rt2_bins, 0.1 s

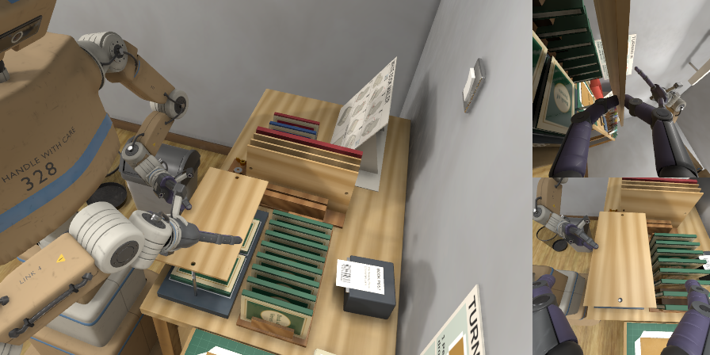R 408 -11 254, -3 71 -71, 100 4 0, 126, tips 0 -97 131, 0 96 132. L 325 111 151, 81 -55 22, -25 2 97, 0, tips 0 7 145, 0 -9 145. Base. Camera 680 -473 914, -19 69 -69, 94 32 6

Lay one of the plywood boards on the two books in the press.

0 128 128 128 128 128 128 0 128 128 128 128 128 128 128 128 126 128 128 128 255 128 128 128 128 128 128 128 128 128
